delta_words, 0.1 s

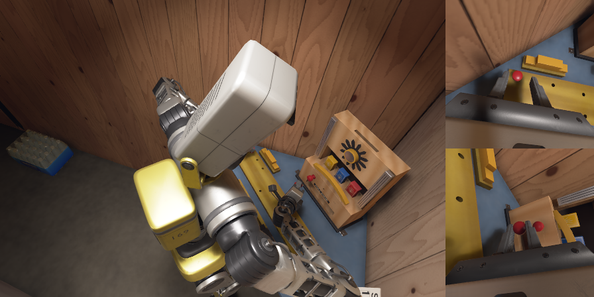R 301 941 529, 48 36 80, 38 -91 18, 24. L 120 957 756, 61 74 27, 41 -1 -91, 44. Base. Camera 1018, -1 79 61, 100 1 0

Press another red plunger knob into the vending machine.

R right 21 up 6 near 16 ccw 4 tipright 8 close 24 B500500500
